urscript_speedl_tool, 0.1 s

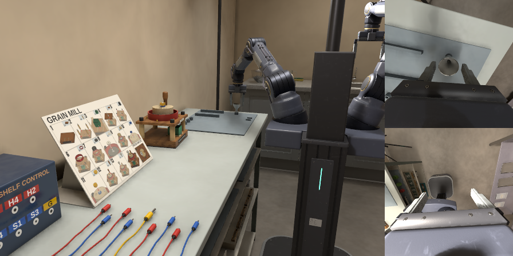R 890 75 1650, 0 100 0, 94 0 -35, 110. L 289 393 2029, 0 100 0, 98 0 -20, 64. Base. Camera 474, 0 27 96, 100 0 0

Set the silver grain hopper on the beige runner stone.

speedl(in_tool([0.000, 0.000, 0.000, 0.00, 0.00, 0.00]), a=5) # right
rq_move(0) # right
speedl(in_tool([0.002, -0.001, 0.024, 0.00, 0.00, 0.00]), a=5) # left
rq_move(106) # left
set_base([0.000, 0.000, 0.00])
